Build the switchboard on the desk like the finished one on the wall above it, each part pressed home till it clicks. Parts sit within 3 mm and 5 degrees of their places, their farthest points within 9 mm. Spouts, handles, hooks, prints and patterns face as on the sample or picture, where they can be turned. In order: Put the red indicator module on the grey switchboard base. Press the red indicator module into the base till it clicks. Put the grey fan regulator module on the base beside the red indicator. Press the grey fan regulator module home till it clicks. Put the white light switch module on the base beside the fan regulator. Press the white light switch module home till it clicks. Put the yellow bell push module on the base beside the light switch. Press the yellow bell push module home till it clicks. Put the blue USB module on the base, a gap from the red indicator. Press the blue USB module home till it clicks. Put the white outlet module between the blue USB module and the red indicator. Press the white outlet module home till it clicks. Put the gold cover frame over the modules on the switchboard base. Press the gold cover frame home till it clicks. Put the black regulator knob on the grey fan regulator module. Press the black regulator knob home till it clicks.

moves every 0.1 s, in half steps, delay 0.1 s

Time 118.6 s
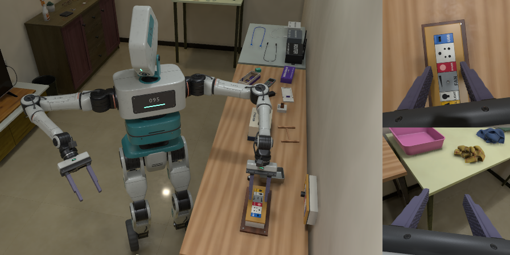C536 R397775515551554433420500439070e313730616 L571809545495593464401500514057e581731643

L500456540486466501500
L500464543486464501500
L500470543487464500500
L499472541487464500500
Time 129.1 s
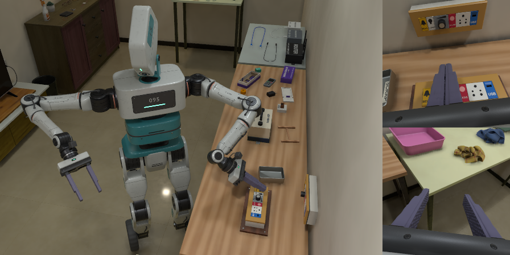C536 R397775515551554433420500439070e313730616 L580799549581555480478497402006e568735616

L536454495500500500540
L525468496500500500540
L512484499500500500538
hold
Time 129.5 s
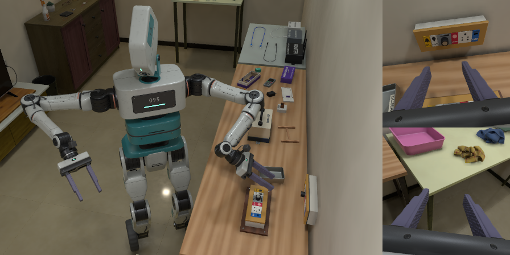C536 R397775515551554433420500439070e313730616 L587790548581555480478497402080e572730621

hold
hold
hold
hold
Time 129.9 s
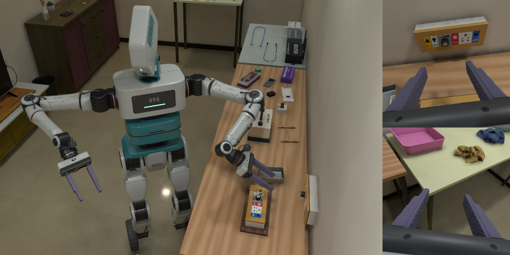C536 R397775515551554433420500440070e313730616 L587790548581555480478497402080e572730621

hold
hold
hold
hold
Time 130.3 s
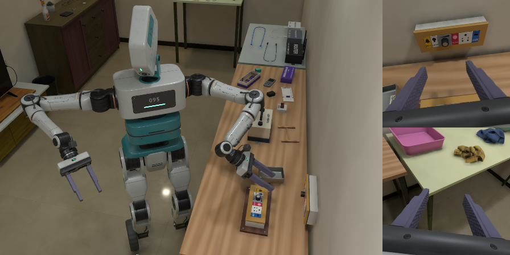C536 R397775515551554433420500439070e313730616 L587790548581555480478497402080e571730621

done
